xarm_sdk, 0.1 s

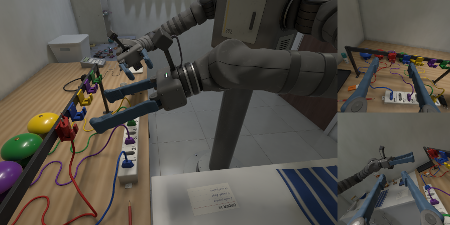R 596 54 1090, 23 97 6, 88 -19 -43, 48. L 734 197 1080, 83 -45 -33, -48 -88 1, 90. Camera 786 518 1282, -44 -69 -58, -84 54 -1
right.set_servo_cartesian([595.8, 53.6, 1090.1, -82.7, -64.0, -20.0])
right.set_gripper_position(331)
left.set_servo_cartesian([734.4, 196.7, 1080.2, 179.1, -70.9, -27.7])
left.set_gripper_position(620)

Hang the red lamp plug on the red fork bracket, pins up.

finish()
